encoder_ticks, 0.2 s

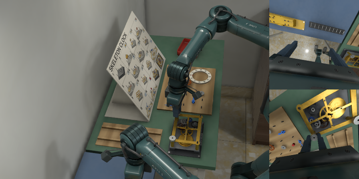R joints 98 28 -105 98 -85 78 79, 455 -94 75, 0 0 -100, 19 98 0, 22. L joints 97 51 -88 85 94 -98 34, 515 307 173, 0 0 -100, 0 -100 0, 110. Torso joints 336. Base. Camera 323 913 1139, 21 -70 -68, -97 -22 -7
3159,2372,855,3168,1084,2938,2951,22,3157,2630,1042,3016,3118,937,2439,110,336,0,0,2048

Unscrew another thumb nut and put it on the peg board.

3147,2374,869,3168,1073,2949,2605,0,3157,2630,1041,3016,3118,937,2439,110,336,0,0,2048
